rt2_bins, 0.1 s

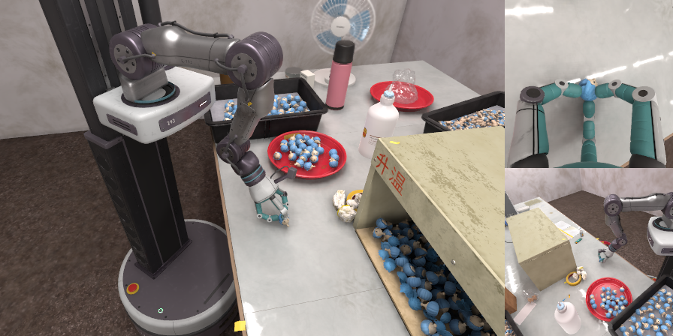R 435 44 22, 61 7 -79, 8 -100 -3, 18, tips 0 -17 110, 13 8 110, -13 7 111. Camera 685 -454 646, -44 63 -64, 83 56 -1

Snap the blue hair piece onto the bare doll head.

0 128 128 127 128 128 128 224 128 128 128 128 127 128 128 128 128
